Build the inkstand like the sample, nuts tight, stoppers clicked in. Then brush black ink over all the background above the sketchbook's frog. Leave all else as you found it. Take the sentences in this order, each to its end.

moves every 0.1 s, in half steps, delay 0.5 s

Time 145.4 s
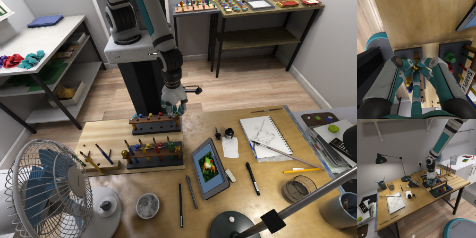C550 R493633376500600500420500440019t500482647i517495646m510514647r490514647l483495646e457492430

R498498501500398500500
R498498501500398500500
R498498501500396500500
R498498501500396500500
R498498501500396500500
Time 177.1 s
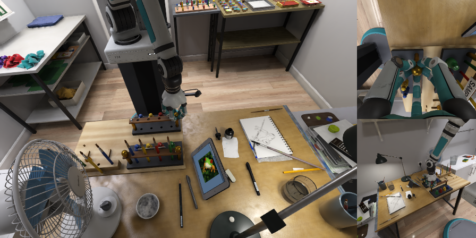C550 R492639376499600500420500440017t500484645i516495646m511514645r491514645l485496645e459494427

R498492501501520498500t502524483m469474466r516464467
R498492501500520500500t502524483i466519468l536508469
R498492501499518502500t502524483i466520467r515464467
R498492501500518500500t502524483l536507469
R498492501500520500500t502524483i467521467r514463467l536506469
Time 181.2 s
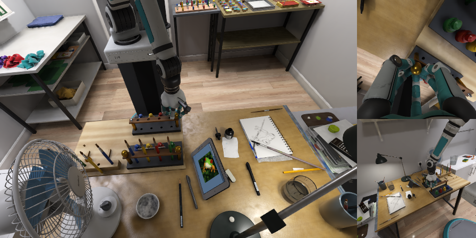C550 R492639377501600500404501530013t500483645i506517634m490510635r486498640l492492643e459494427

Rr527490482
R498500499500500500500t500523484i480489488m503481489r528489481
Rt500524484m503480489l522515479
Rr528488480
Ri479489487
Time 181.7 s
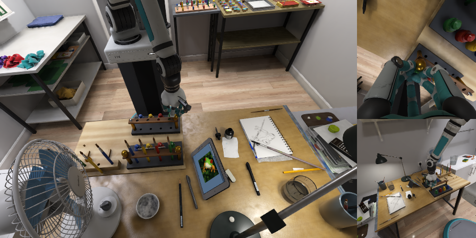C550 R492638377501600500405501532015t500486644i505516635m488507635r483497640l494491642e459494428

R498498501500500500500m502480488l522514479
hold
Rl523514479
R498500499t500523484i479490486m503480487r527487479l524513479
R498498501500500500500t500522484i480490486r526487479
Rm504479487l524514479
Rt500521484i481491486m503480487r525487479l523514479
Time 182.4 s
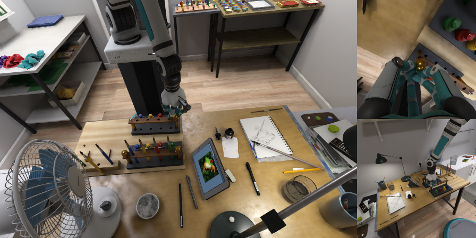C550 R492638377500600500405500533014t500486645i505515636m489507636r483498641l495493641e459493428

Rm502480487r524487479l523514479
Rt500520484i482491486r523487479l524513479
R498500499t500508493i494490497m506491498r514495491l510507493
Rt500494502i510491507m509505507r499506503l493498505
Rt500488504i518491509m517508510r494512505l487496507
Rt500487503i520486510m518510509r496517505l484495507
Ri523483510m516508506r497514503l486497505
Rt500497500i522480510r502510501l490498502
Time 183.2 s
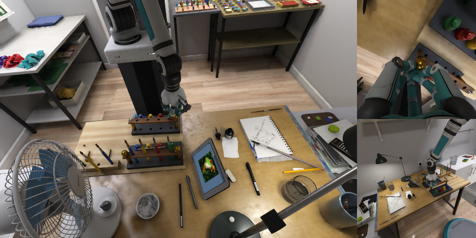C550 R492638377500600500406500533013t500487644i505514636m489507636r483498641l499498640e459493429

Ri520478510m507502502r503506501l494499501
Rt500501500i517477510m505500501r504503500l496499500
Rt500501500i516475510m504500501r503502500l497499500
Rt500501500i508477506r503501500
Rt500501500i496495500l498500500
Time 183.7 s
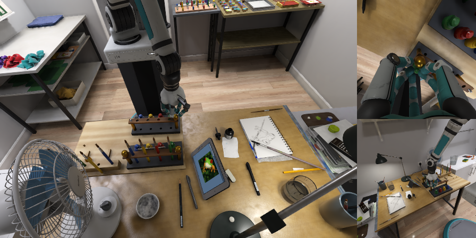C550 R491637377500600500406500533029t500474646i516509639m505517645r479513646l487494646e458493429

Rt500501500i490506497r502500500
R496494501500498500500i489509497m501500500
R497488497500496500500i492507497
R497482497i493506497r501500500l499500500
R498474499i493505497
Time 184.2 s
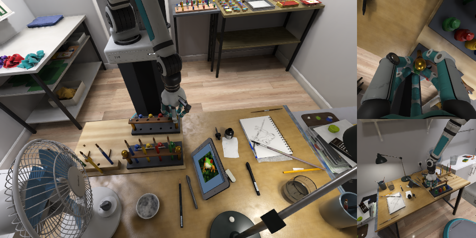C550 R492638377500600500406500533033t500475646i535485650m512519647r483519646l480493646e459493428

R500476500i493505497
Rt500501500i496502499r501500500
R498496501i500499500
R498498501i501498501
hold
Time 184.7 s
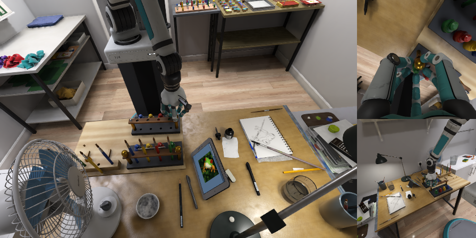C550 R492636376500600500405500531032t500476646i527490648m513519647r485519646l479493646e458493429

R499492502t500502500i499500501m499499500r501498500l501500500
R499476502t500504498i496502498m496495497r503495498l505501498
R496454501500502500500t500501500i499500500m499499500r500499500l500500501
R492432500500506500500t500502499i497501499m498497499r502498499l502501499
R484418497500508500500t500506498i491503496m495493496r505493496l508503496
R470410496500510500500t500499500i500501500m500499500r501500500l501500500
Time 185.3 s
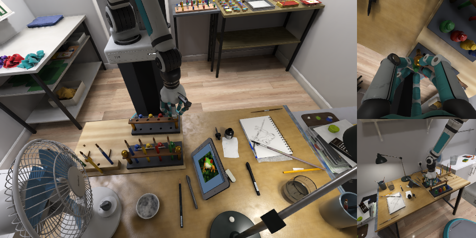C550 R492633376500600500405500531031t500477646i522493646m513519647r486519646l478493646e457491430

R453414491500512500500t500498502i503499502m502503502r499502502l498499502
R434428485500514500500t500496502m504505503
R418446481502516501500
R409464478501518502500
R405480477499518502500
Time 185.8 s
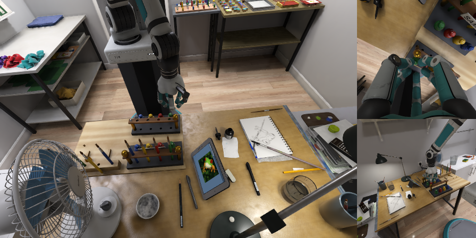C550 R491619375500600500406500535021t500481645i517494645m510515645r489515645l482494645e452486438

R403492476500518500500
R402498472500518500500
R403500468499518502500
R404498464499518502500
R406498458499518502500
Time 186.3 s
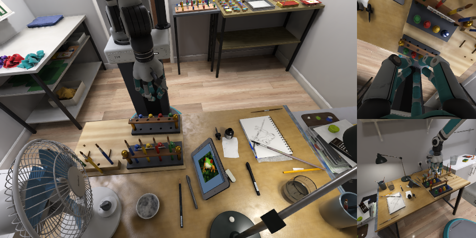C550 R472601371500600500412500548026t500478647i520493647m512517647r488517647l480493647e440480448

R409498455499518502500
R412500452499518502500
R414500446499518502500
R417498443498516501500
R419498441498516499500
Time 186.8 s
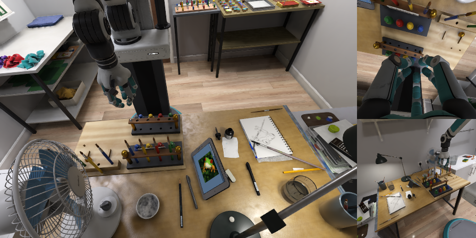C550 R445601362501600501422500562026t500478647i520493647m513517647r488517647l480493647e434481445

R420500439500516500500
R423502436499514502500
R426502439499512502500
R434504448498508501500
R448510458498506501500
